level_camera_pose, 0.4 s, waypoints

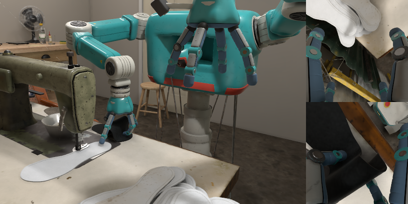R -100 338 756, -1 100 0, 86 1 -52, 35, tips 0 -31 120, 86 0 117, 0 18 117, -87 0 116. L 95 78 430, 0 100 0, -83 0 56, 126, tips 0 73 123, 73 0 123, 0 -73 123, -73 0 123. Camera 348, 0 29 96, 100 -2 0
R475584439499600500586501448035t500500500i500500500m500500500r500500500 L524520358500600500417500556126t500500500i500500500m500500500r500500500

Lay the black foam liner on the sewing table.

R476582439499600500586501448000t500520495i498500501m500481494r503500502 L524520357500600500417500556126
